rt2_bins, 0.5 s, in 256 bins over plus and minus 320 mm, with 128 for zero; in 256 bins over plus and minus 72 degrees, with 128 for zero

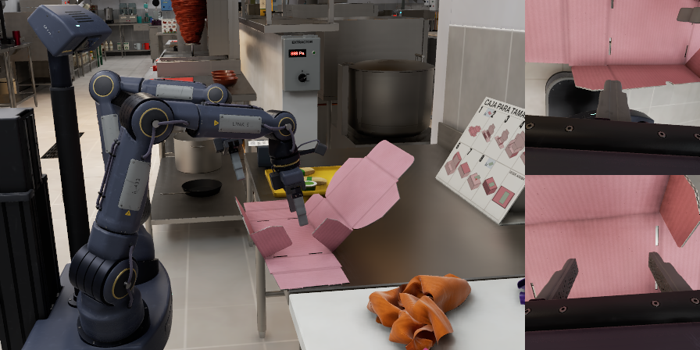R 500 -42 877, 21 1 -98, 7 -100 1, 90. L 374 155 920, 22 -40 -89, 4 -91 42, 0. Base. Camera 294 -1348 1366, 9 95 -28, 99 -10 -2

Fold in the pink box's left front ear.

0 129 129 103 128 128 128 47 110 130 101 107 128 129 255 128 128 128
